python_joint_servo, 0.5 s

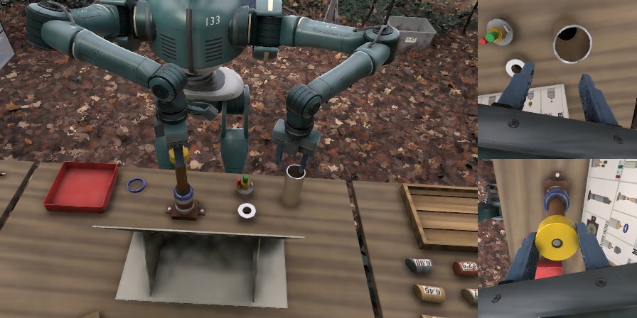R joints 113 11 -107 88 -67 79 -35, 451 5 1004, 0 1 -100, 96 27 1, 44. L joints 109 64 -110 115 -84 84 26, 406 291 945, -1 1 -100, 37 93 0, 55. Torso joints 368. Base. Camera 1048 154 1633, -69 0 -73, -4 100 4
right.servo_j([1.974, 0.200, -1.865, 1.534, -1.162, 1.378, -0.603])
right.gripper.move(0.044)
left.servo_j([1.899, 1.122, -1.927, 2.000, -1.465, 1.471, 0.462])
left.gripper.move(0.055)
torso.move(0.368)
base.move(0.000, 0.000, 0.000)

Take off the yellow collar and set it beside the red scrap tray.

right.servo_j([2.016, 0.202, -1.829, 1.505, -1.121, 1.438, -0.621])
right.gripper.move(0.035)
left.servo_j([1.884, 1.041, -1.857, 1.935, -1.426, 1.512, -0.476])
torso.move(0.367)
